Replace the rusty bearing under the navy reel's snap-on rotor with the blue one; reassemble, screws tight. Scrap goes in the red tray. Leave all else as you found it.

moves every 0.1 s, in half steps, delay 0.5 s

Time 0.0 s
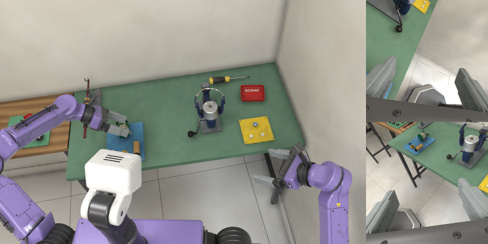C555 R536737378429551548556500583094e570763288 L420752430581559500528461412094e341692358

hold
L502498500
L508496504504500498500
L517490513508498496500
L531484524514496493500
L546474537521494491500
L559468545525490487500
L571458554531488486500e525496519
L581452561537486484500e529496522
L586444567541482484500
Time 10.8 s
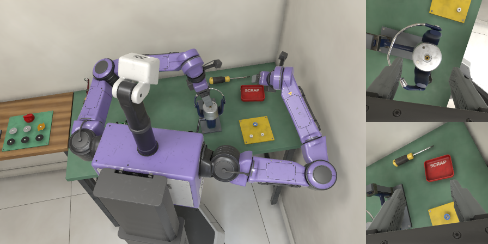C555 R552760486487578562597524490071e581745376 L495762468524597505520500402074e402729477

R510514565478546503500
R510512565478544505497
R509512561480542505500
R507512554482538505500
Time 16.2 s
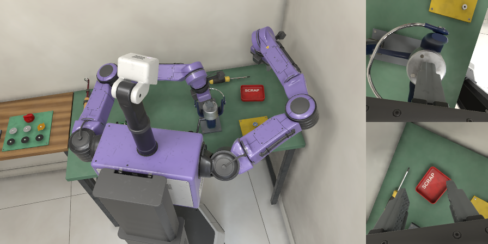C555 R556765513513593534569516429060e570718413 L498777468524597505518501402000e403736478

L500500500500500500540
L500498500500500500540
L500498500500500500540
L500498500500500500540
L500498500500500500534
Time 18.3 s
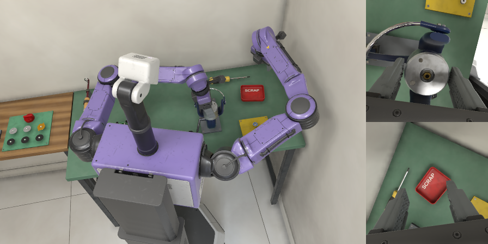C555 R557766513513593534569516429060e570718413 L498782468524597502510500401063e403739479

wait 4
L500492500
L500486500
L500482500
L500478500
L500474500
L500470500
L500484500
L500490500
hold
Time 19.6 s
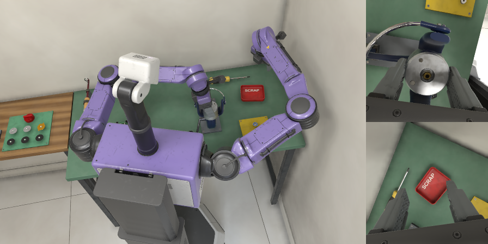C555 R557766513513593533569516429060e570718413 L498782468524597502510500401063e403739478

hold
hold
L500498500
hold
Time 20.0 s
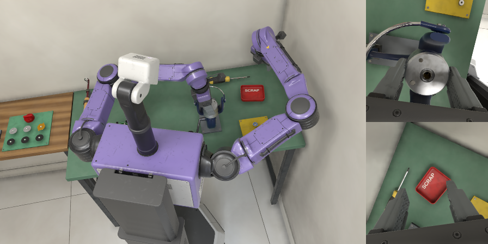C555 R557766513513593534569516429060e570718413 L498778468524597502510500401063e403737478

hold
R475512517498512498500 L500470500
R450526535494526498500 L498440502
R423540554490538495500 L486410507
R412546561490546493497 L469402516
R406548563490548493500 L444414529
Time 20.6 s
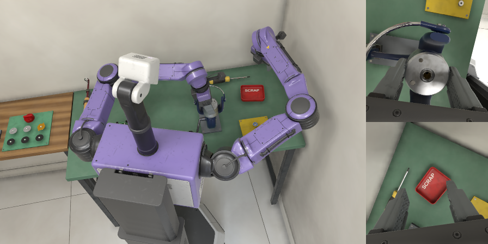C555 R557766513513593534569516429060e570718413 L498778468524597502510500401063e403737478

R406548565490548493500 L424440540500498500500
R406548565490548493500 L413490543
R406550565490548493500 L411540545
R408562561492546494500 L417578543500498500500
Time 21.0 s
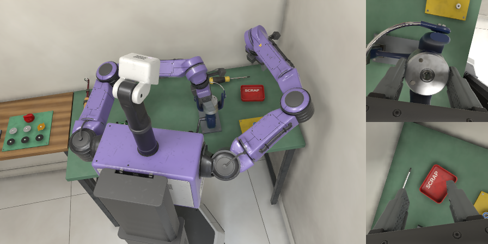C555 R549770518519594528558512420058e561716425 L498768469524597503510500401063e402730477

R419572553492540496500 L424596540
R442578537496528498500 L430602536500496500500e424564502
R471574518498514498500 L434604534e430568498
R492550506 L438606532e432562492
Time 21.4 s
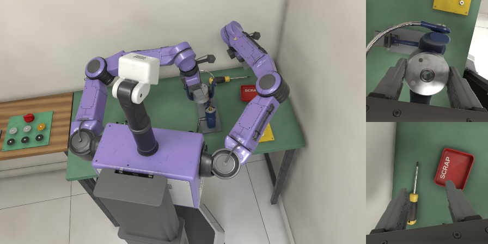C555 R534778529529595515534505406057e541719444 L486760475525597503511500401063e389728478

R502526500 L444606527e438556490
L455610521e451556487
L467604516500498500500
L481600509
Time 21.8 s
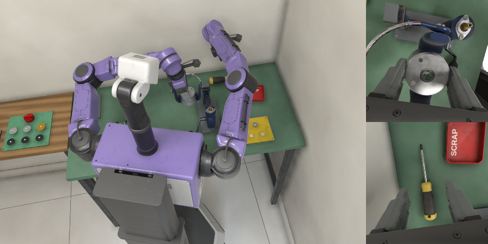C555 R520790538533594504512500401057e522731455 L473776482525597503512500401063e375739479

L492594502
L498574500
L500554498
L500528500
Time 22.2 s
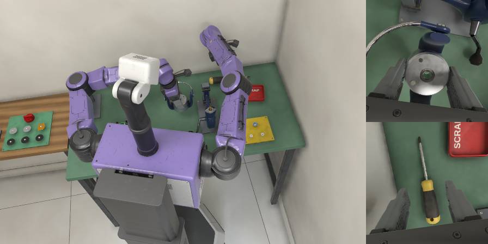C555 R520795538534594504512500401057e522732455 L464794487525597503513500401063e366749477

hold
hold
hold
L500500500
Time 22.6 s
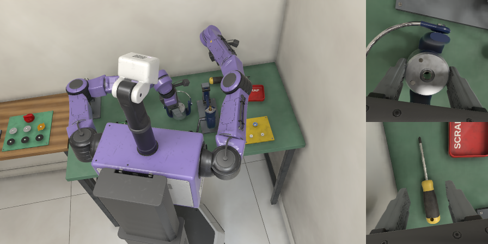C555 R520795538534594504512500401057e522732455 L462809487524597503514500401063e365755476

hold
hold
hold
hold
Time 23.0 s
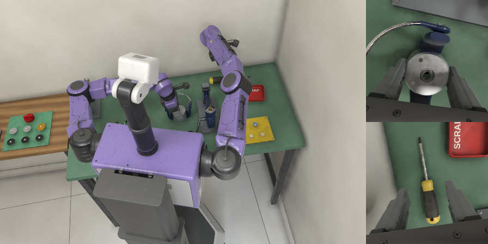C555 R520795538534594504512500401057e522732455 L462811487525597503514500401063e365755476

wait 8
R494524502 L500500500500500500510
R490548501 L500500500500500500508
R488574503
R492582504 L500494500
R502580504 L500468500
R508574502 L500436500
R514558501 L500402500
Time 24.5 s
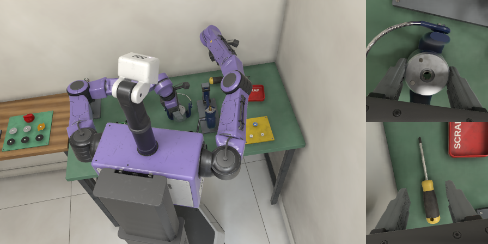C555 R520796538534594504512500401057e522734455 L462811487525597503514500401073e365755476

R514544501500500502495 L500382500
R510524501 L500386498
L500402498
R500502500 L500440498
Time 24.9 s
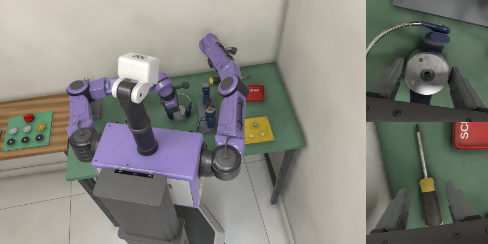C555 R519809539534594504512500401057e520742457 L462808488525597503514500401071e365753476

L500468500
L500492500
R500500500500500498460
R500500500500500498460
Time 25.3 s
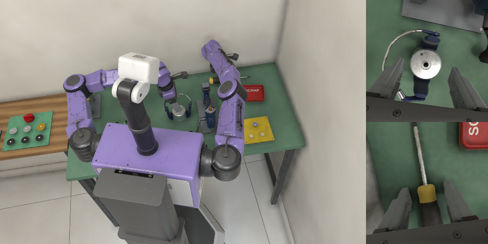C555 R521817539533594503512500401052e519746457 L462790487525597503514500401071e366744477

R500500500500500500460
R500500500500500500490
R500500500500500500490
R500500500500500500490
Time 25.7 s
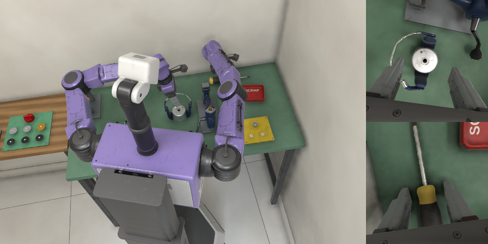C555 R521817539533594504512500401052e519746457 L462784487525597503514500401071e366742477

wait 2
R500470500 L508480496512508503497
R500438498 L518460495522516503495
R496402492500496504500 L529438490532524504500e530454504
R491386481495488510500 L535430488536528502497e530450502
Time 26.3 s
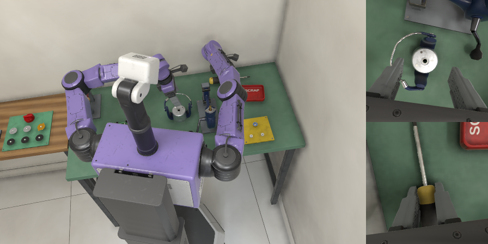C555 R521817539533594504512500401026e519746457 L462784487525597503514500401071e366742477

R482388467493480518500 L535426488538530502500e532450500
R474398456489472523500 L535428488540530502500
R471414448486468527500 L535428488540528502500
R469424446486466529500 L537426488540528502495
R469432446486466529500 L537424488540528502500
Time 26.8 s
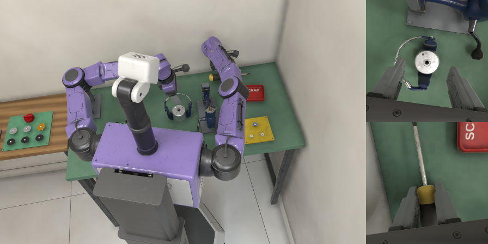C555 R521807538532594504513500401026e523737456 L465778487524596513505512401063e370736478

R469434446486466529500 L537424490538530502497
R469436446486466529500 L537426488538530502500
R469436444486466529500 L537426488538530502500
R469436442486466529500 L537424486540528502500
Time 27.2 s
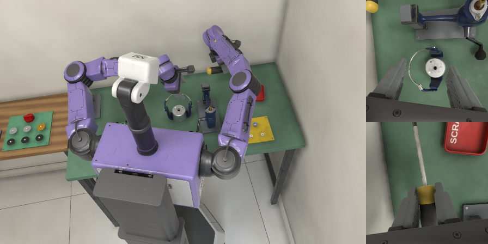C555 R517790532520598503528497404026e533725450 L471766485526592530488534407058e375726477

R467436442486466529500 L539424486540528502495
R467438440486466527500 L541430492540528502500
R468440438486466527500 L544444501536528502500
R468446436486466527500 L543476517526520501500
